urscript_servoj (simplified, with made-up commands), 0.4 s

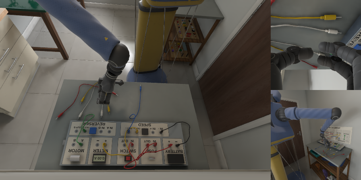R joints 84 63 -120 116 -75 -41 147, 579 -551 84, 16 -43 -89, 99 3 17, 8, tips 0 -16 159, 15 14 160, -15 14 160. Torso joints 874. Base. Camera 961 -481 793, -49 17 -86, 21 97 8
servoj([1.4661, 1.1042, -2.0903, 2.0192, -1.3070, -0.7118, 2.5588])
rq_move(242)
set_thumb([0.000, -0.016, 0.159])
set_index([0.015, 0.014, 0.160])
set_middle([-0.015, 0.014, 0.160])
set_torso([0.874])
set_base([0.000, 0.000, 0.0000])

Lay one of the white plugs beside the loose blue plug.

servoj([1.4580, 1.2164, -2.1005, 2.0002, -0.9553, -0.6824, 1.8242])
rq_move(223)
set_thumb([0.000, -0.022, 0.158])
set_index([0.015, 0.020, 0.160])
set_middle([-0.015, 0.020, 0.159])
set_torso([0.877])
set_base([0.000, 0.000, 0.0001])
